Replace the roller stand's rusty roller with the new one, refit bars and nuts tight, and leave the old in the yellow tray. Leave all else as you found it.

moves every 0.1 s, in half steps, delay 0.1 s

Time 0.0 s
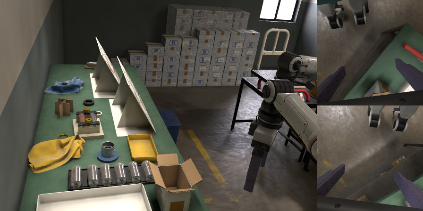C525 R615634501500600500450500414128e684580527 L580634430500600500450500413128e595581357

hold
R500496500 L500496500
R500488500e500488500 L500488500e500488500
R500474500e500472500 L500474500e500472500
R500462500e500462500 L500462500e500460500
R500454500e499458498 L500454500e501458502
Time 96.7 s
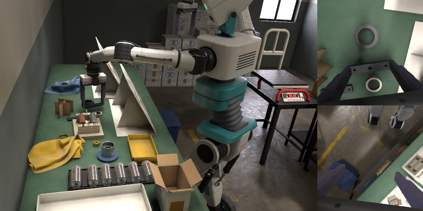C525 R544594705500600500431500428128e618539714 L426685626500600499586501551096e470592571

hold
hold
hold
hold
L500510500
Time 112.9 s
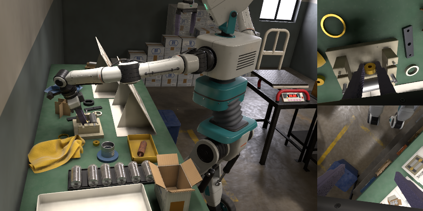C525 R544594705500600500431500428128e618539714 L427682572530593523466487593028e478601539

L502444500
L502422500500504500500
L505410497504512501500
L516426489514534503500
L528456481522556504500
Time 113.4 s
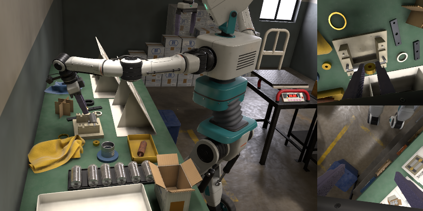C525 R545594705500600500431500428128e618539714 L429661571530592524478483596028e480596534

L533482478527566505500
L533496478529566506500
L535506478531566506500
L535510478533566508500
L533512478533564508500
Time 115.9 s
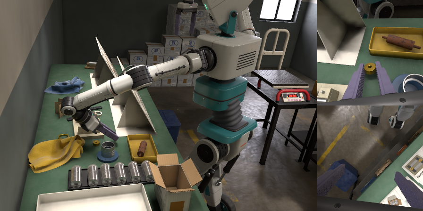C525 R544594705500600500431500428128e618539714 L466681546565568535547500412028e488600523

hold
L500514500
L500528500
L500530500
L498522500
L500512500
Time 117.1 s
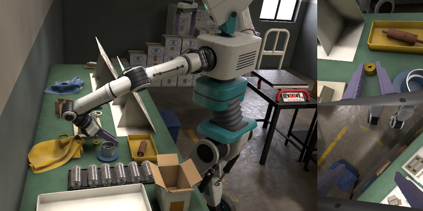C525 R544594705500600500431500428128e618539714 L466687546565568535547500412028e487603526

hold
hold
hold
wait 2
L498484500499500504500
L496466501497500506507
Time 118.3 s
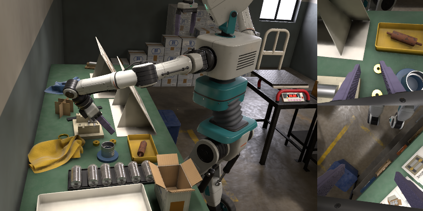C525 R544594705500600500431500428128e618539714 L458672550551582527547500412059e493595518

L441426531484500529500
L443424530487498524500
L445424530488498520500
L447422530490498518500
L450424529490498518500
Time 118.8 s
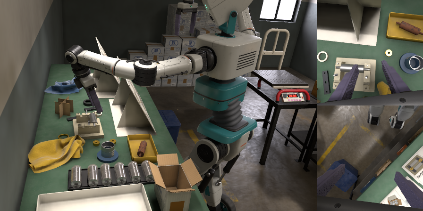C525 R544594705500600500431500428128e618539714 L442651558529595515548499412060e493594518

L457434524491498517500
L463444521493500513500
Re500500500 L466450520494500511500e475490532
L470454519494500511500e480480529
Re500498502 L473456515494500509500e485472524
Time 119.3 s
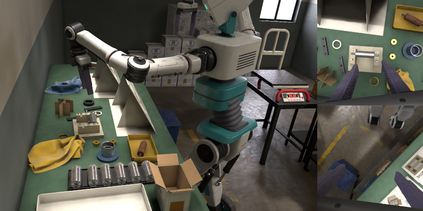C525 R544594705500600500431500428128e618539714 L431634564516598509549500413060e485594527

L475462513494500509500e490472520
L473460513496498509500e490470520
L468450518494498511500e488462528
L461438523491498515500e486456538
L466444520493498515500e487462534
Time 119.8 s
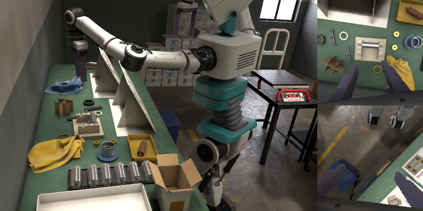C525 R544594705500600500431500428128e618539714 L423622568506600503551500414060e481585534

L475462513496500509500e493472525
L487480506497500506500
hold
hold
hold
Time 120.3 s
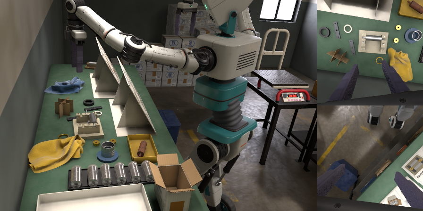C525 R544594705500600500431500428128e618539714 L419614571500600500551500414060e479578540

B499500498
B496500489
L500500500 B492500476
L500498502 B487500462
R504500501 L501498504 B483501449
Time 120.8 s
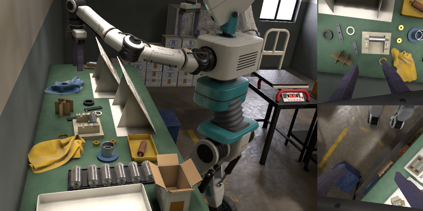C525 R553594706500600500426500432128e627539710 L419615580500600500545500411060e477578546

B479501439
L500500502 B477502433
R502498500 B476502429
B476502427
R500500500 L500500500 B476501428
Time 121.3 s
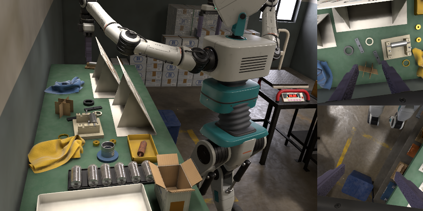C525 R584594706500600500413500451128e653539695 L424615614500600500524500403060e473578564

B477501433
B480501441
B484501451
L498502499 B488501463
L497502499 B492500476
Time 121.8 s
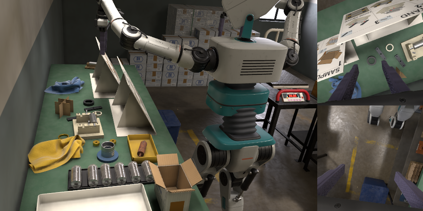C525 R613594698500600500404500471128e680539670 L437614644500600500502500400060e474578586

R498500501
R496500501 L499500496 B503500499
B511500501
B519500500
B526500500
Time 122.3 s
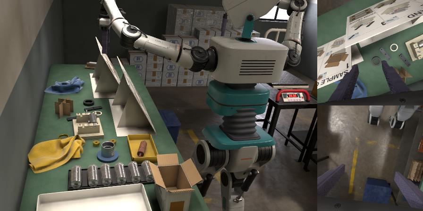C525 R615594700500600500403500474128e682539669 L437614651500600500499500400060e473579593

B532500501
B539500501
B545500501
B551500501
B556500501
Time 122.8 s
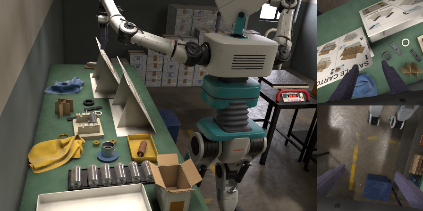C525 R609594719500600500404500474128e677539686 L432614669500600500499500400060e469579608

B561500501
B564500502
B567500502
B569500501
B571500501
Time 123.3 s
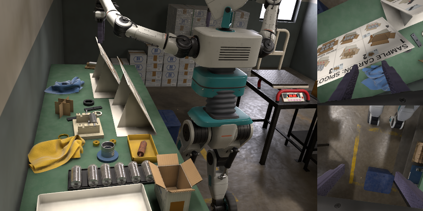C525 R600594752500600500404500473128e668539718 L423614701500600500500500400060e460579640

B572501502
B571501502
B570500502
L500500500 B569500501
B567500501
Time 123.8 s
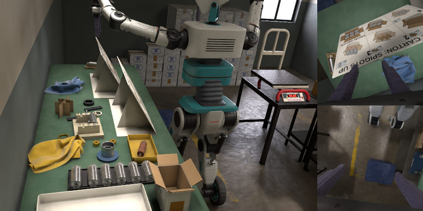C525 R588594790500600500404500473128e657539756 L411615737500600500500500400060e449578676

B563500501
B559500502
B554500502
B549500501
B543500500
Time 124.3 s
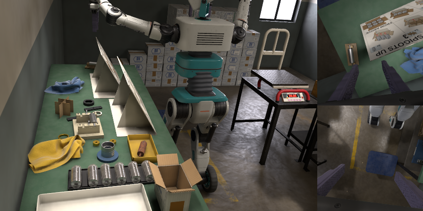C525 R578594824500600500404500472128e646539794 L401615771500600500501500400060e438578713

B537500501
B530500501
B523500501
B516500500
B508500500
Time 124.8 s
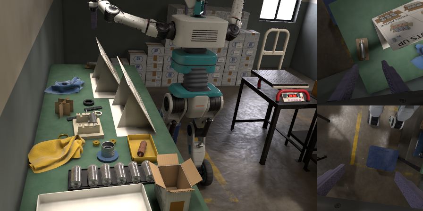C525 R573594839500600500404500472128e641539809 L397615785500600500501500400060e434578727

hold
hold
hold
hold
hold
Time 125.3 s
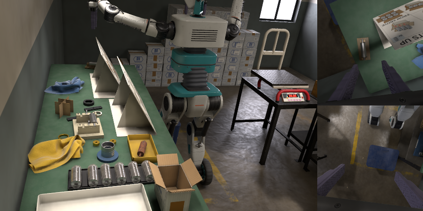C525 R573594839500600500404500472128e641539809 L397615785500600500501500400060e434578728

hold
hold
L501514502
L500534506498500501500
L499556509496502499500
L500572513494502500500
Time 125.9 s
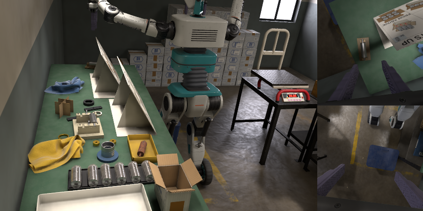C525 R573594839500600500404500472128e641539809 L397619786500600499501499400060e433581728

L501584515494502500500
L501590515494504500500
L501592515494504500500
L501592516494504500500
L501592516496502499500
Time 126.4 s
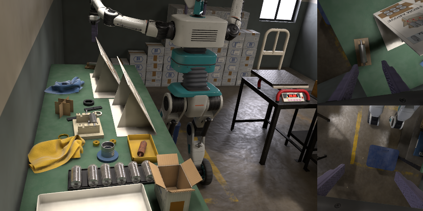C525 R573594839500600500404500472128e641539809 L397643790500600492498492400060e433587731

L501590516496502499500
L501584515496502499500
L500576513496502501500e503512527
L501558510496502501500
L500536506498502501500
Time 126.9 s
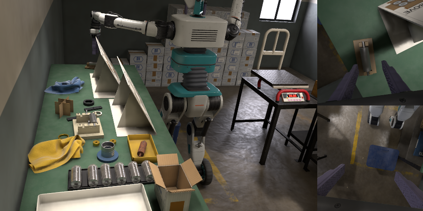C525 R573594839500600500404500472128e641539809 L397664793500599487496487401060e433591737

L501516504
L500504500
L500500500
hold
L500502500500500500490
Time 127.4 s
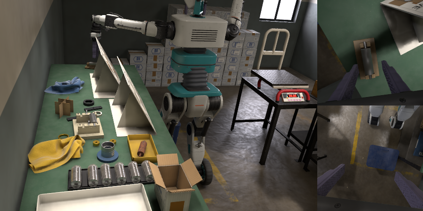C525 R573594839500600500404500472128e641539809 L397669794499599486495486401060e434592739

L500518500
L498536501
L497550499
L500556500
L500548500
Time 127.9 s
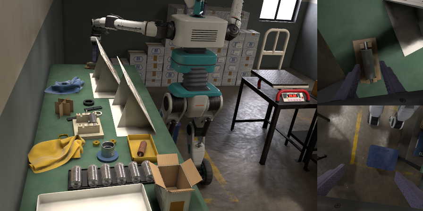C525 R573594839500600500404500472128e641539809 L397679794500599486495486401050e434595740

L500536500
L500518500
L500506500
hold
L500500500500500500460
L500500500500500500460
L500500500500500500460
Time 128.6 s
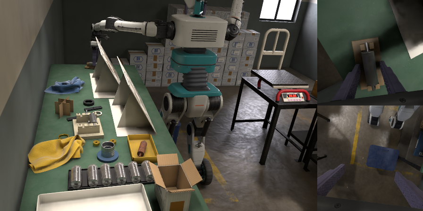C525 R573594839500600500404500472128e641539809 L397684794499599486495486401049e434597741

L500500500500500500461
hold
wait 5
L500484500
L500464500
L501438502
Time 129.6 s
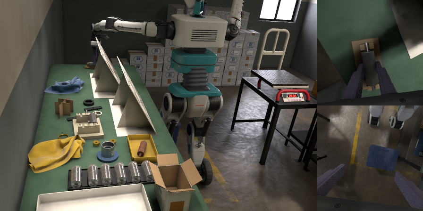C525 R573594839500600500404500472128e641539809 L397684794499599486495486401030e434597741

L500414500501494502500
L501400496504478505500
L502396489506460506500
L505396484510444509500
L504398482512432511500
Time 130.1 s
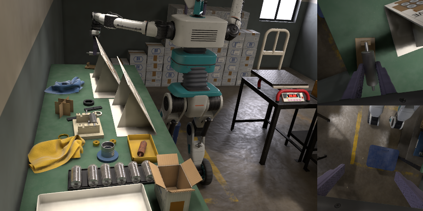C525 R573594839500600500404500472128e641539809 L397659793498599489517490402030e433589731

L504400482512428511500
L504400482513426508500e500480468
L504398482515426507500e502482468
L506398481515428506500e504482473
L504404482514430504500e503486484
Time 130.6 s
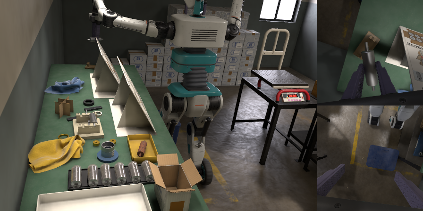C525 R573594839500600500404500472128e641539809 L398634788493600498571504430030e433586723

L503412484514436504500
L502432489511450502500
L504452492509466501500
L502474495504484501500
hold
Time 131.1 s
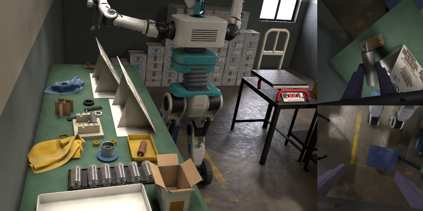C525 R573594839500600500404500472128e641539809 L399614784490599506597512477030e433583720

L500498500
L501498502500500500500
B499500500
B495500500
B488500499
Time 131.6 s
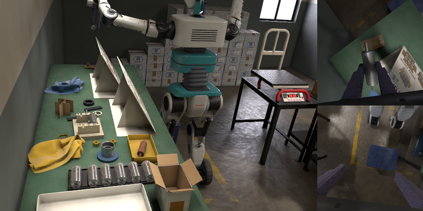C525 R573594839500600500404500472128e641539809 L399614784490599506597512477030e433583720

B479500498
B470500497
B462500496
B455500495
B449500495
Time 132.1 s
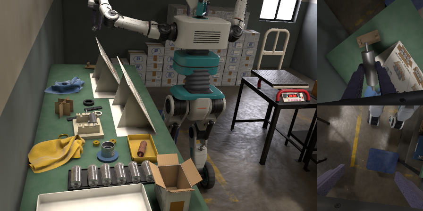C525 R579594824500600500404500473128e647539791 L404614771490599506596511476030e438583704

B444501494
B439501494
B435500493
B432500493
B430500493
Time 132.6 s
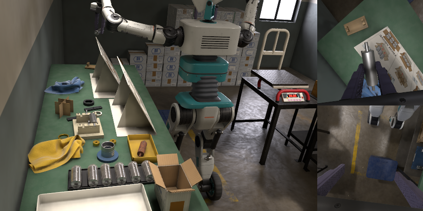C525 R588594796500600500403500475128e655539764 L413614747490599506596511474030e445583681

B430501493
B431501493
B433501493
B435500493
B439500494
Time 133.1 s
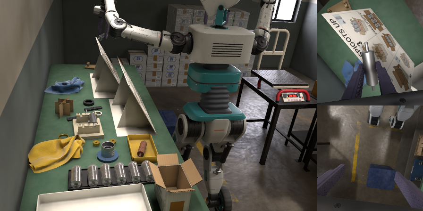C525 R600594759500600500403500477128e667539725 L423614714490599507595512472030e454583648

B444500495
B450500495
B456500495
B464500496
B472500497
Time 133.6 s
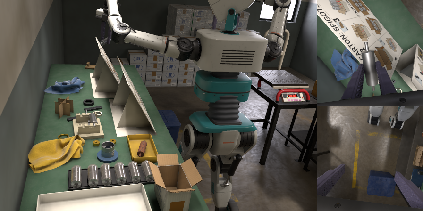C525 R610594728500600500402500480128e676539691 L432613687490599507595512469030e461583619

B480500498
B488500499
B496500502
B500500510
B501500522
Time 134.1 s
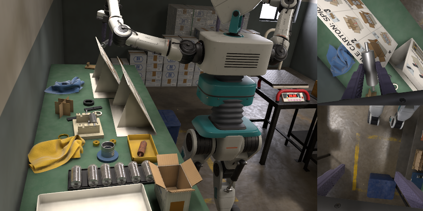C525 R611594721500600500402500480128e676539686 L434613680490599507595512469030e462583613

L498498496 B500500535
R498498496 B499500547
L500496496 B499500558
R498500501 L501496497 B499500566
L499496498 B500500571
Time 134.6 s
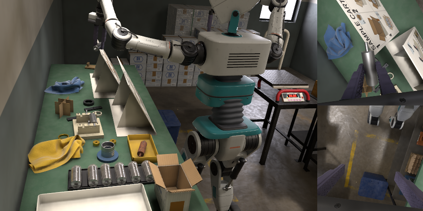C525 R596594721500600500406500466128e665539696 L425614655489599505598512483030e463583594

B500500574
B499500575
B499500573
B500500570
B500500564
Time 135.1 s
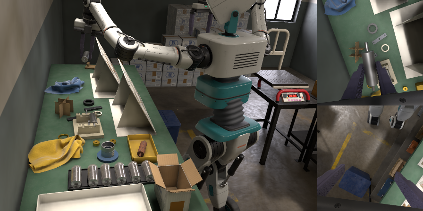C525 R565594715500600500419500441128e639539710 L420614605488599502599512511030e473583556

B500500555
B500500544
L502496502 B500500533
R504500501 L501496504 B500500520
B500500508
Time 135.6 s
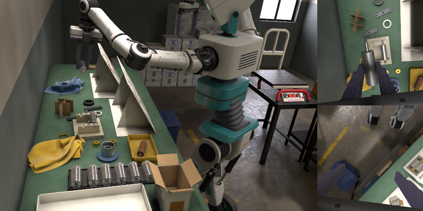C525 R546594707500600500432500427128e619539716 L424614570488599500595512530030e486583533

R503500503 L501496504
hold
hold
hold
L500516500
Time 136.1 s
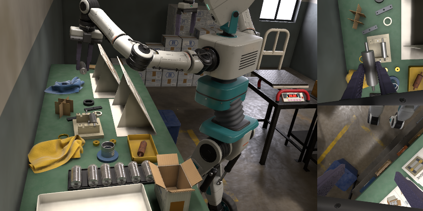C525 R545594706500600500433500426128e618539716 L425614569488599500594512531030e487583532

L500538500500500498500
L500566500499500494500
L498586500499500494500
L497600497501500494500
L498602498501500494500
